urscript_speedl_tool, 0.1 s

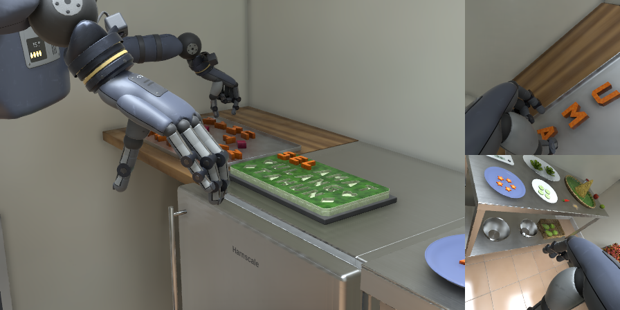R -77 259 714, 0 100 0, 98 0 -21, 96, tips 15 -12 123, 21 106 124, 4 106 125, -13 107 122, -28 104 102. L -28 451 1856, 0 100 -1, -85 -1 -52, 26, tips 15 -18 125, 15 -75 125, 7 -43 74, -10 -40 66, -22 -39 59. Base. Camera 510, 0 30 95, 100 2 0

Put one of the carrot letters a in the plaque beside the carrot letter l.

speedl(in_tool([0.000, 0.000, 0.000, 0.00, 0.00, 0.00]), a=5) # right
rq_move(0) # right
set_thumb([0.000, 0.000, 0.000]) # right
set_index([0.000, 0.000, 0.000]) # right
set_middle([0.000, 0.000, 0.000]) # right
set_ring([0.000, 0.000, 0.000]) # right
set_little([0.000, 0.000, 0.000]) # right
speedl(in_tool([-0.049, 0.000, 0.026, 0.00, 0.00, 0.00]), a=5) # left
rq_move(185) # left
set_thumb([0.000, 0.000, 0.000]) # left
set_index([0.000, 0.000, 0.000]) # left
set_middle([0.000, 0.000, 0.000]) # left
set_ring([0.000, 0.000, 0.000]) # left
set_little([0.000, 0.000, 0.000]) # left
set_base([0.000, 0.000, 0.00])
